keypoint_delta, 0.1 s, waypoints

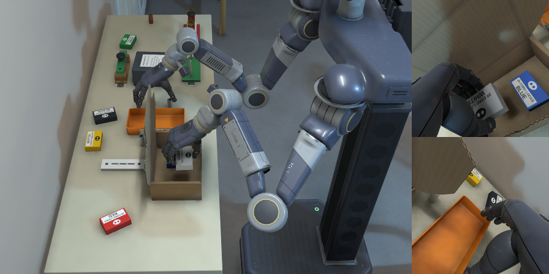R -162 1054 1266, 1 100 0, -98 1 -20, 96, tips 15 -12 123, 21 106 124, 4 106 125, -13 107 122, -28 104 102. L -63 1028 996, 0 100 0, 100 0 2, 43, tips 15 -16 125, 21 -74 125, 4 -74 125, -13 -73 122, -28 -71 109. Base. Camera 1140, 0 69 72, 100 0 0

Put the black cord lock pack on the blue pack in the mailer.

R427505502499501502499500499t500500500i500500500m499500500r500500500l500499500 L500500499486499500514499501t500487498i500507499m501502500r501503499l500500500 B499500500
